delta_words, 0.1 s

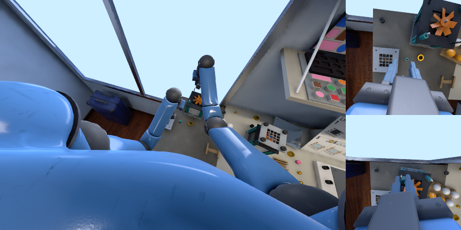R 172 609 552, 3 96 29, 99 0 -10, 15. L 33 659 388, 12 95 28, 91 0 -41, 34. Base. Camera 871, 0 89 45, 100 0 0

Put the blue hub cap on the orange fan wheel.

R left 10 down 9 near 1 ccw 1 close 15 L left 33 down 22 near 34 ccw 1 B500500500
